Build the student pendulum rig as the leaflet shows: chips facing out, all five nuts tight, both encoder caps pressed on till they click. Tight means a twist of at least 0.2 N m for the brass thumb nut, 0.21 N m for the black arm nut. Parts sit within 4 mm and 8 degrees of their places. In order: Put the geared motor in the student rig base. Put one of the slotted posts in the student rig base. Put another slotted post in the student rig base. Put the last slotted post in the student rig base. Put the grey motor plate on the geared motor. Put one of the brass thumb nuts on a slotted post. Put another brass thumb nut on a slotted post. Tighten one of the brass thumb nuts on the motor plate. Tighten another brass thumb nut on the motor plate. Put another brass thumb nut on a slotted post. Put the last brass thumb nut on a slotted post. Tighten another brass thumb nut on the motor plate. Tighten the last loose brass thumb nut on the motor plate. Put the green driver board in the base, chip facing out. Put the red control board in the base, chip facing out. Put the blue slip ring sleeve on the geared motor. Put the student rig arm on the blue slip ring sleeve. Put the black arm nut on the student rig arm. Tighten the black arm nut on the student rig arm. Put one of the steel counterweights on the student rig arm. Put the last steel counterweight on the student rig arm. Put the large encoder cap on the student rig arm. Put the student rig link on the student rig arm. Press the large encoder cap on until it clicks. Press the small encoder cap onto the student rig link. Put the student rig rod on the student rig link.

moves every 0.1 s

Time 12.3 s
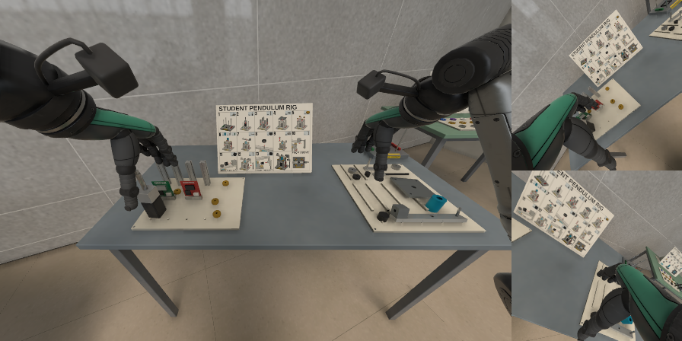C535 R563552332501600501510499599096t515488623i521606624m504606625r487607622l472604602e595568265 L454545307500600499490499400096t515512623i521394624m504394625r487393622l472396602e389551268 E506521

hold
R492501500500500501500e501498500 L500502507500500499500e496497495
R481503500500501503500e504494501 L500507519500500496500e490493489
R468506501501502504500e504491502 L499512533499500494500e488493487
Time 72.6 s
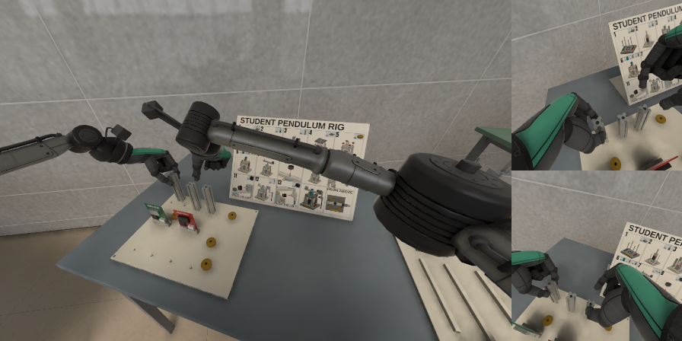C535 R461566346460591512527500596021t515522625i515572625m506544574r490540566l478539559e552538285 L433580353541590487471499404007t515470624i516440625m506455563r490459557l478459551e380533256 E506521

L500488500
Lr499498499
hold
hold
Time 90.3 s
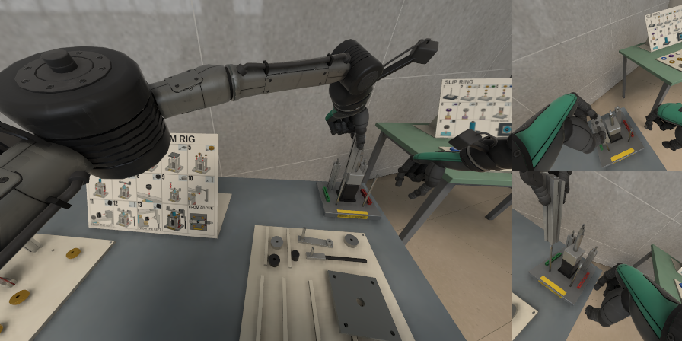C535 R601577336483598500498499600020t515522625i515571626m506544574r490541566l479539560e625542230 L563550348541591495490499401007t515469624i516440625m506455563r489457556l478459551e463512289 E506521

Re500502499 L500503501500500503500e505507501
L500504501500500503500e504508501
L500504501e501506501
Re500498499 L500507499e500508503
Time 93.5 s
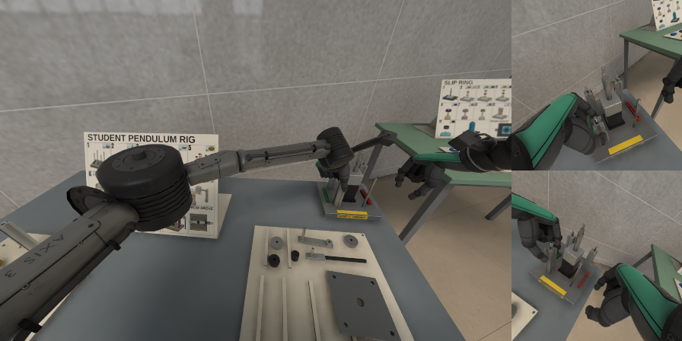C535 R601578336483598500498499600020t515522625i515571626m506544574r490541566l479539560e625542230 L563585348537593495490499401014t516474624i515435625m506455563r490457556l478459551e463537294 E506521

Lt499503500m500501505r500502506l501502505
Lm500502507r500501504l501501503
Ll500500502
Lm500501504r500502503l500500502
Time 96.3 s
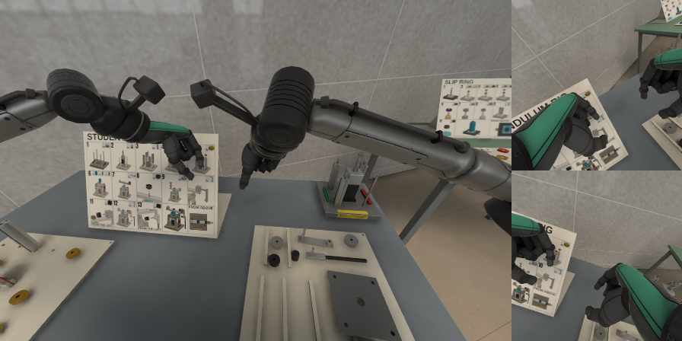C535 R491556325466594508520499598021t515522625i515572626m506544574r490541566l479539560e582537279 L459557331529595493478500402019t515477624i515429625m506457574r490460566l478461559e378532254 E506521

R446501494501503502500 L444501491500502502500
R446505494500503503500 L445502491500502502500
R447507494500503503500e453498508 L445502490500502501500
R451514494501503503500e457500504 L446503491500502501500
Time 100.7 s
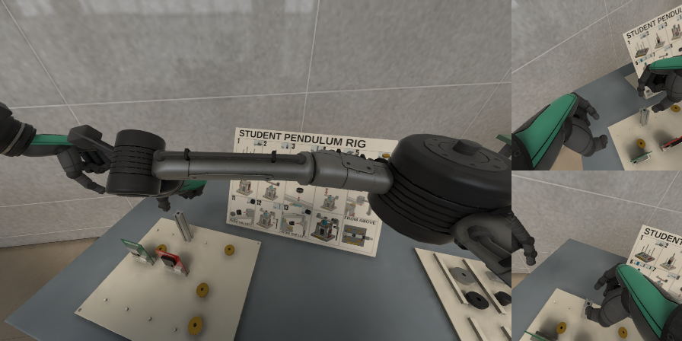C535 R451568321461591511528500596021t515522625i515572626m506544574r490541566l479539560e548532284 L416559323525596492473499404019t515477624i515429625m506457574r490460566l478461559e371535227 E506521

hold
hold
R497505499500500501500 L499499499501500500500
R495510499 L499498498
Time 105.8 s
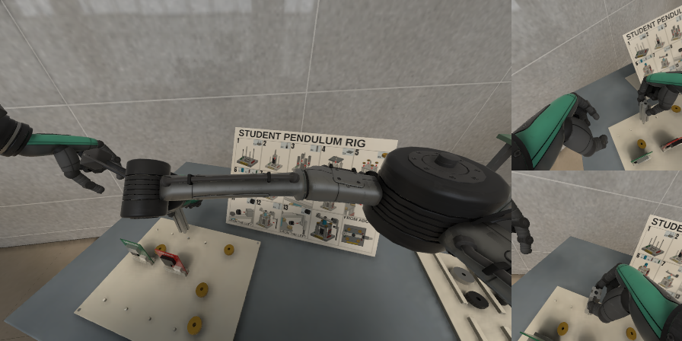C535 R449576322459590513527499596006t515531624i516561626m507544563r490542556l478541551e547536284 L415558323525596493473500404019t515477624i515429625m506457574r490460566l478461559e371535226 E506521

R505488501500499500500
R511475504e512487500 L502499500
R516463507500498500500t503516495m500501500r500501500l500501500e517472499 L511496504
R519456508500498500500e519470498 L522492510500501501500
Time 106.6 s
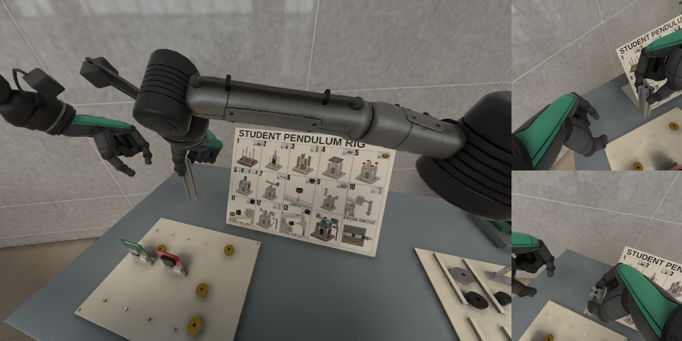C535 R462547327458590511523498597007t516531624i516561626m507545563r490543556l478542551e559520283 L433552332523597493471500404019t515477624i515429625m506457574r490460566l478461559e374533243 E506521

R528454511499497500500 L547483522
R532457513500497500500 L547482523501501501500
R537463516500497500500 L547483522501502501500
R541469518500496500500 L547483522501502501500
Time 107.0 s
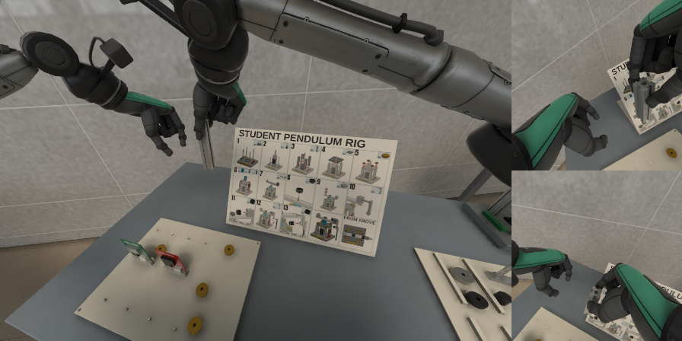C535 R475529333458590509518499598007t516531624i516561626m507545563r490543556l478542551e568515280 L453545341522597492468499405019t515477624i515429625m506457574r490460566l478461559e383530262 E506521

R545476519500495500500 L547483522501502501500e531487538
R547482520500495500500 L547483522501502501500e534485535
R549487521500495500500 L547483522501502501500e537485532
R549488521500495500500 L547483522501501501500e540484529
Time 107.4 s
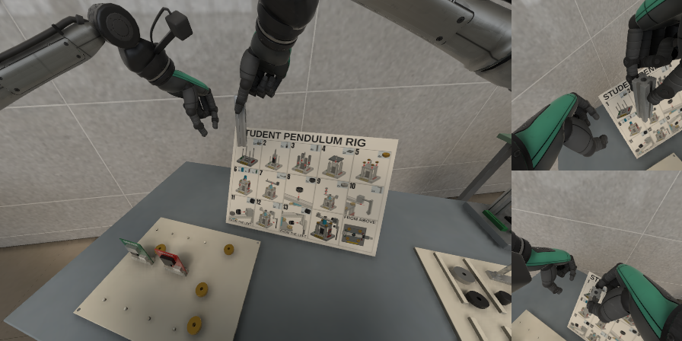C535 R495521341458590506511499599007t516531624i516561626m507545563r490543556l478542551e580516277 L473538351520598491465499406019t515477624i515429625m506457574r490460566l478461559e398523277 E506521

R549490521500495500500 L546483522501501501500e544484527
R549490521500495501500 L546483522501502501500e547486524
R550489521500495501500 L545483522501502501500e548485519
R550490521500495500500 L543485520501501501500e549486515
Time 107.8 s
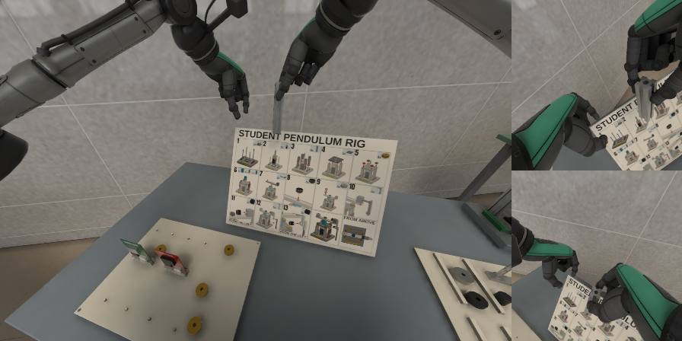C535 R516516350457590502504499600007t516531624i516561626m507545563r490543556l478542551e589519274 L492531361518598491463498407019t515477624i515429625m506457574r490460566l478461559e418517288 E506521

R549490521500496500500 L536487517501501501500e544489510
R548488521501496500500 L528488513e535488505
R547490520501495500500 L514494507e519494502
R545490519501495500500 L504497503e506499501
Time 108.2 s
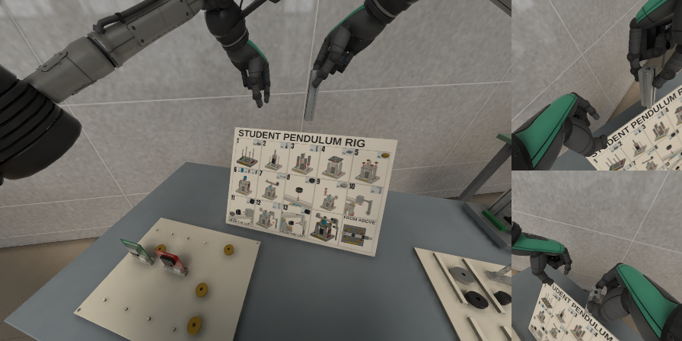C535 R537513359457590500497499600007t516531624i516561626m507545563r490543556l478542551e590518273 L504527366516598491462498407019t515477624i515429625m506457574r490460566l478461559e433512291 E506521

R538492516500496500500
R528494513500497499500
R516495507
hold
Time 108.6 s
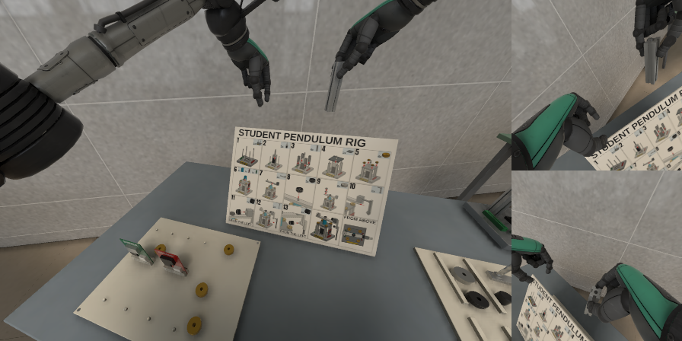C535 R550510364457590497492499600007t516531624i516561626m507545563r490543556l478542551e587515273 L504526366517598492462499407019t515477624i515429625m506457574r490460566l478461559e433512291 E506521

hold
hold
hold
B499493496
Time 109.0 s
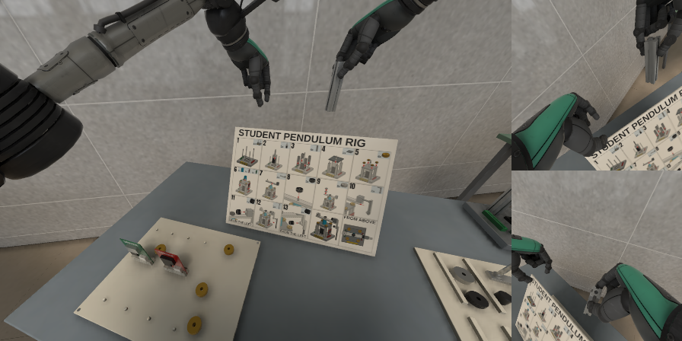C535 R550510364457590498492499600007t516531624i516561626m507545563r490543556l478542551e587515273 L504526366517598492462499407019t515477624i515429625m506457574r490460566l478461559e433513291 E506521

B498482490
B497469485
B496459479
B495451474
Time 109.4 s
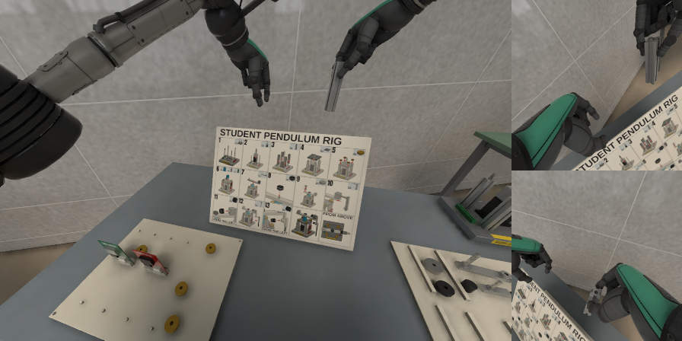C535 R550510364458591498492499600007t516531624i516561626m507545563r490543556l478542551e588515273 L504526366517598492462499407019t515477624i515429625m506457574r490460566l478461559e434513291 E506521

B494447471
B494445471
B494448473
B495453476
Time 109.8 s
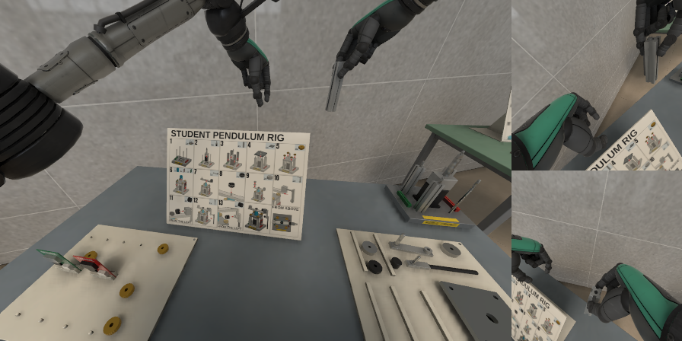C535 R550510364457590498492499600007t516531624i516561626m507545563r490543556l478542551e587515273 L504526366517598492462499407019t515477624i515429625m506457574r490460566l478461559e433513291 E506521

B496462480
B497473486
B499486492
B500491495
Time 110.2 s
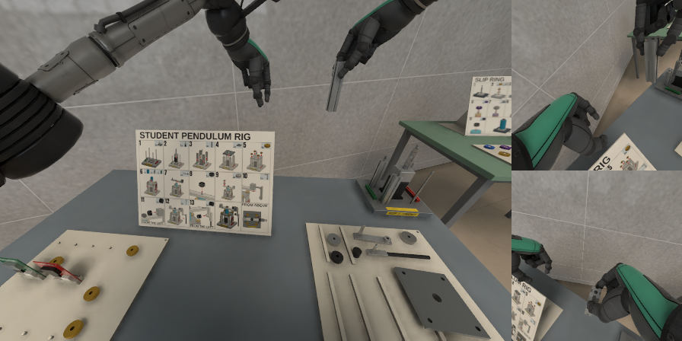C535 R550510364457590498493499600007t516531624i516561626m507545563r490543556l478542551e586515274 L504526366516598492462499407019t515477624i515429625m506457574r490460566l478461559e432513291 E506521

B501484491
B502470485
B504457478
B504448472
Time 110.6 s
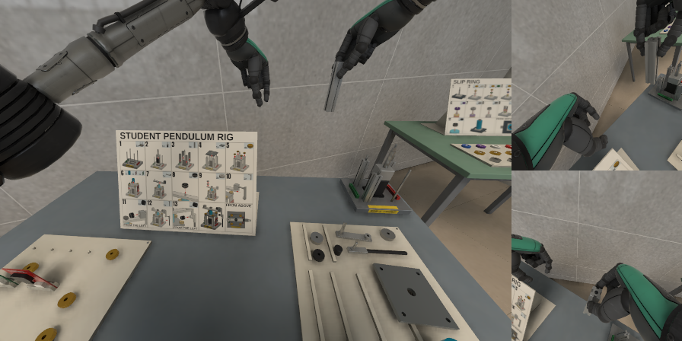C535 R550510364458591498492499600007t516531624i516561626m507545563r490543556l478542551e589515273 L504526367517598492462499407019t515477624i515429625m506457574r490460566l478461559e434513291 E506521

B504442469
B503442470
B503445472
B503452474
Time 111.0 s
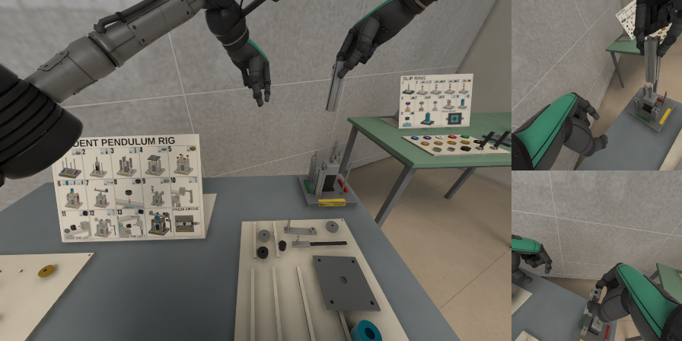C535 R550510364457590498492499600007t516531624i516561626m507545563r490543556l478542551e587515273 L504526366517598492462499407019t515477624i515429625m506457574r490460566l478461559e433512291 E506521

B503462479
B502475487
hold
hold
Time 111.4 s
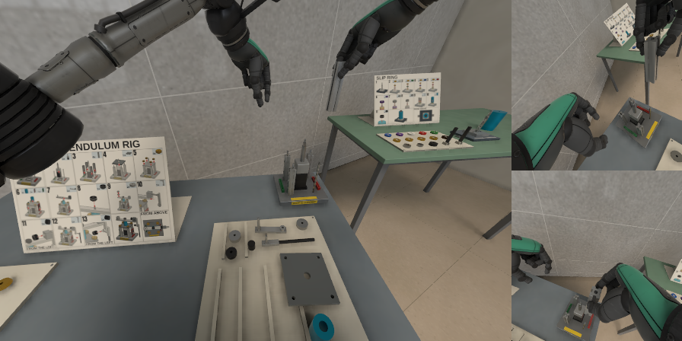C535 R550510364457590498493499600007t516531624i516561626m507545563r490543556l478542551e586515273 L504527366516598492462498407019t515477624i515429625m506457574r490460566l478461559e432512291 E506521

hold
hold
hold
hold
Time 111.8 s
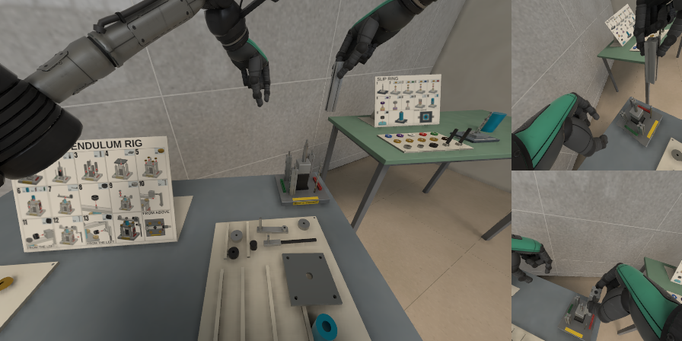C535 R550510364457590498492499600007t516531624i516561626m507545563r490543556l478542551e587515273 L504526366517598492462499407019t515477624i515429625m506457574r490460566l478461559e433513291 E506521

hold
hold
R499509499 L499510503
R501521499 L501522506
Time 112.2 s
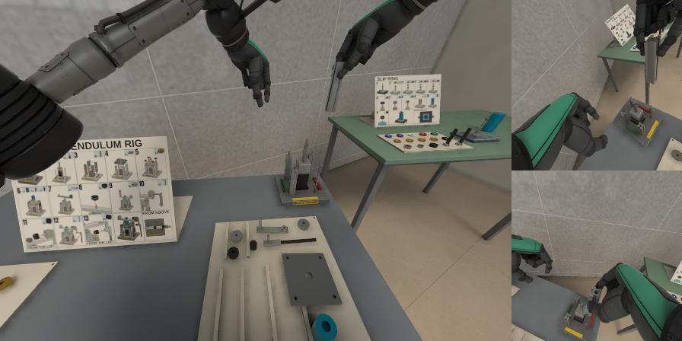C535 R550511364458591498492499600007t516531624i516561626m507545563r490543556l478542551e589516273 L504528367517598492462499407019t515477624i515429625m506457574r490460566l478461559e433513291 E506521

R502533499 L503535510
R501538499 L503541513
R501543498499501500500 L501546514501500500500
R501544498 L500547514e498519504
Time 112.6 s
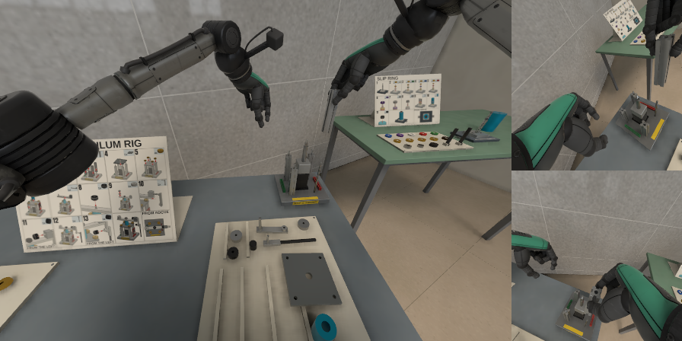C535 R550527364458591498493499600007t516531624i516561626m507545563r490543556l478542551e596527271 L505545372517598492462499407019t515477624i515429625m506457574r490460566l478461559e432522293 E506521

R500543497 L501548514
R500541498e513519492 L502547514501500500500
R500535499 L502547513
R501526499 L501544513
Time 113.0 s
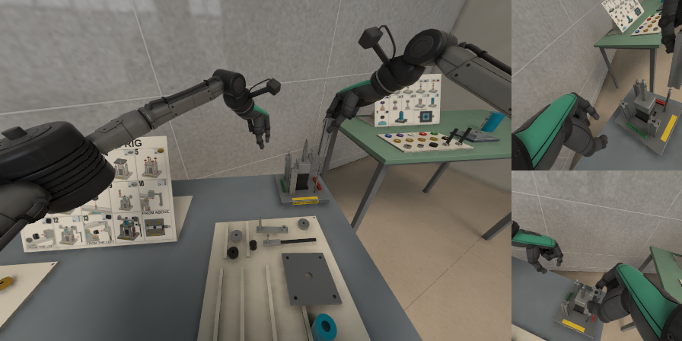C535 R550545363458591498493500600007t516531624i516561626m507545563r490543556l478542551e601535268 L505565378516598493462499408019t515477624i515429625m506457574r490460566l478461559e433530295 E506521

R500513499 L501536511
L501527508
L500514504
hold
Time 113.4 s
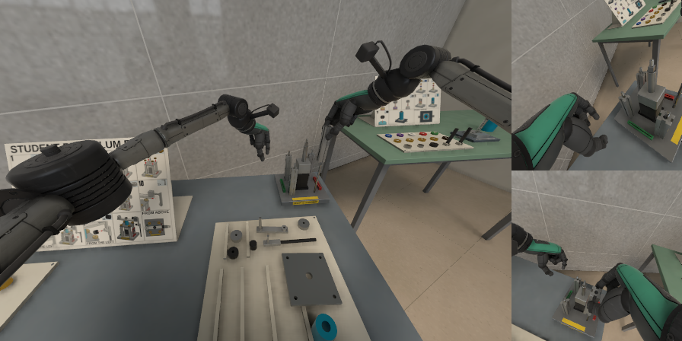C535 R551548363458591498493500600007t516531624i516561626m507545563r490543556l478542551e602537267 L506577381516598493462499408019t515477624i515429625m506457574r490460566l478461559e437536295 E506521

hold
hold
L500500500
hold
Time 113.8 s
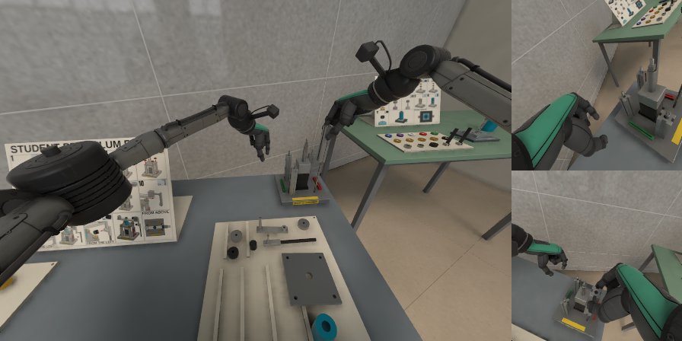C535 R551548363458591497493500600007t516531624i516561626m507545563r490543556l478542551e602537267 L506577381516598493462500408019t515477624i515429625m506457574r490460566l478461559e436536295 E506521

R501499499
L500499499
hold
hold
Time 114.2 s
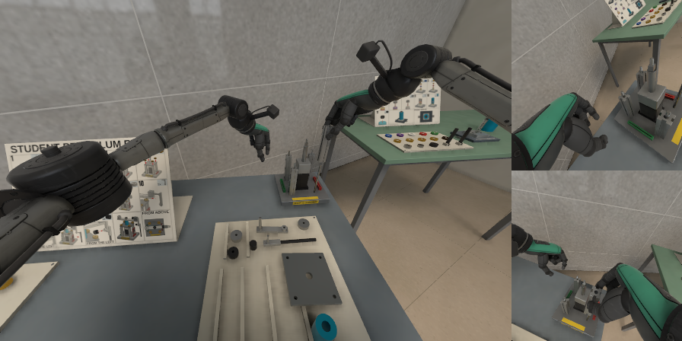C535 R551548363458591498493500600007t516531624i516561626m507545563r490543556l478542551e602537267 L506577381516598493462500408019t515477624i515429625m506457574r490460566l478461559e436536295 E506521

hold
R501500500500501499500
R501501501501501499500
R501502502502501499500
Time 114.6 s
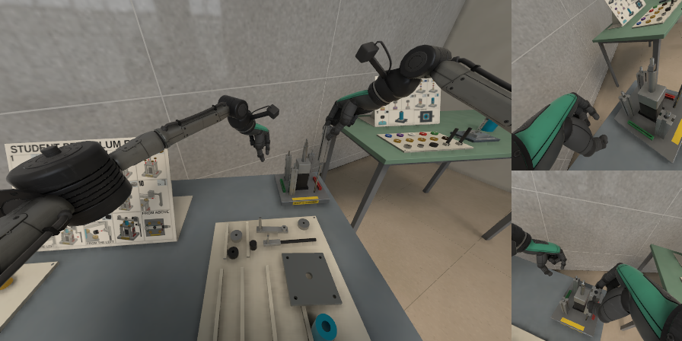C535 R551548363459591498494499600007t516531624i516561626m507545563r490543556l478542551e602537267 L506577381516598493462500408019t515477624i515429625m506457574r490460566l478461559e436536295 E506521

R501503502502501499500
R501504501502501499500
R501505500501501499500
R500507499
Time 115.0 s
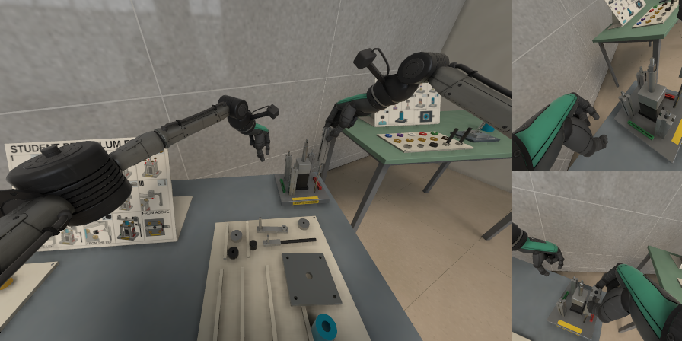C535 R552550364460592501495497600006t516531624i516561626m507545563r490543556l478542551e603538266 L506577381516598493462500408019t515477624i515429625m506457574r490460566l478461559e436536295 E506521

R500509499
R500509500
hold
hold
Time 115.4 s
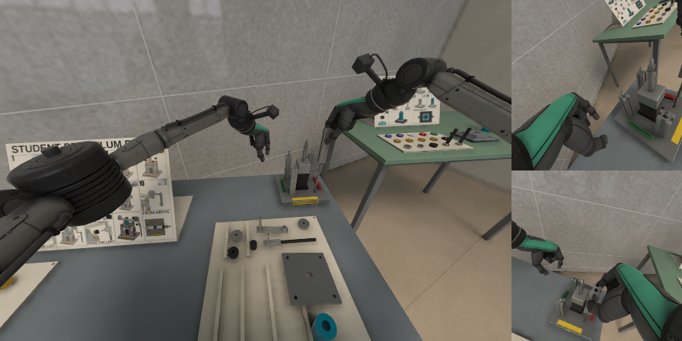C535 R552552364460592502496496600006t518532624i516561626m507545563r490543556l478542551e604539266 L506577381516598493462500408019t515477624i515429625m506457574r490460566l478461559e436536296 E506521

hold
R500495499
R500488499
R499488500
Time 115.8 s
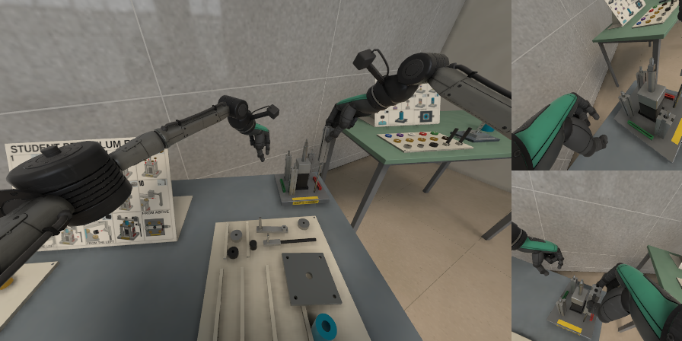C535 R552549364460592501496497600006t517532624i516561626m507545563r490543556l478542551e603538266 L506577381516598493462500408019t515477624i515429625m506457574r490460566l478461559e436536295 E506521

hold
hold
hold
R501502499501500500500
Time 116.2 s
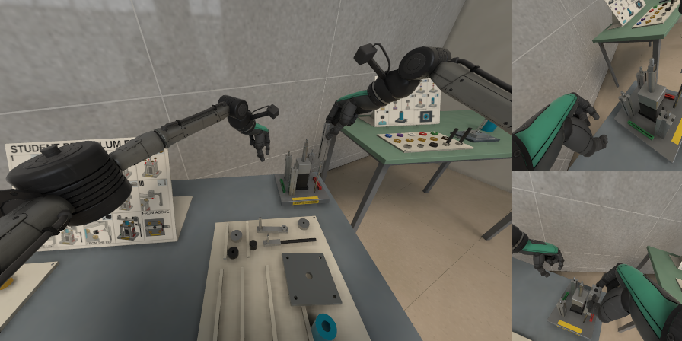C535 R551548364460592501496497600006t517532624i516561626m507545563r490543556l478542551e603537267 L506577381516598493462500408019t515477624i515429625m506457574r490460566l478461559e436536295 E506521

R501506499502499500500
R501508499
R500508500
R500508500
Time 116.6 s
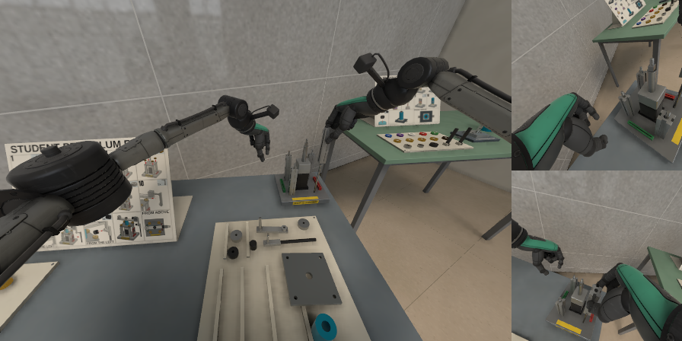C535 R552552364460592502495495600006t517532624i516561626m507545563r490543556l478542551e604539266 L506577381516598493462500408019t515477624i515429625m506457574r490460566l478461559e436536295 E506521

R500507500
R500504499
Rt500515496i502483494
hold
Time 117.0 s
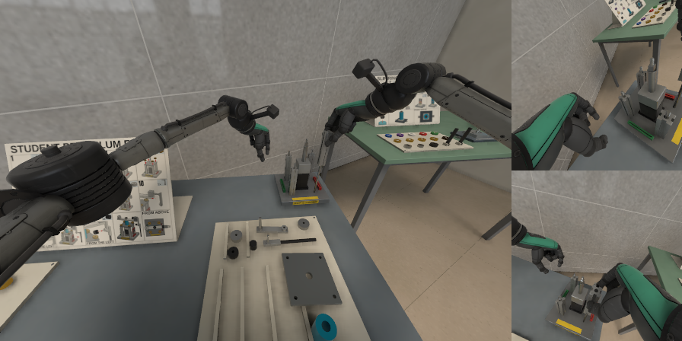C535 R552553364460592502495495600007t517531625i516561626m507545563r490543556l478542551e604540265 L506577381516598493462500408019t515477624i515429625m506457574r490460566l478461559e436536295 E506521

R500500500
hold
hold
R500509500
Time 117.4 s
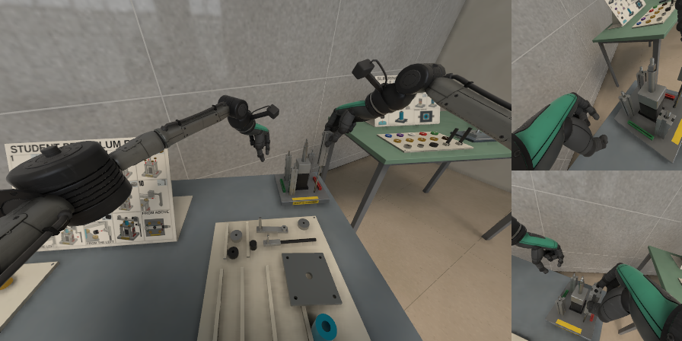C535 R552554364460592502495495600007t517531625i516561626m507545563r490543556l478542551e604540265 L506577381516598493462500408019t515477624i515429625m506457574r490460566l478461559e436536295 E506521

R500520500e504506495
R501532499
R501541500
R500545501
